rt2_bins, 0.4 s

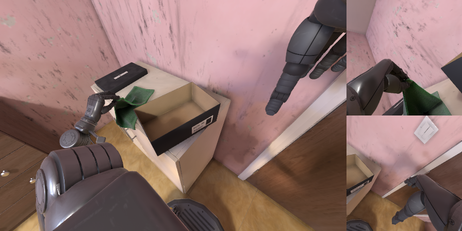R 364 52 343, 0 0 -100, 100 0 0, 96, tips 15 -12 123, 21 106 124, 4 106 125, -13 107 122, -28 104 102. L 235 567 135, 87 31 -39, -37 -13 -92, 0, tips 15 -37 126, 22 -51 126, 4 -49 126, -12 -47 122, -28 -49 109. Camera 128 60 484, 42 50 -76, 68 -72 -11

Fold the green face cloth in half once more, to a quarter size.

0 128 128 128 128 128 128 0 128 128 128 128 128 128 128 128 128 128 128 128 128 128 128 118 104 93 129 126 133 255 128 128 128 128 128 128 128 128 128 128 128 128 128 128 128
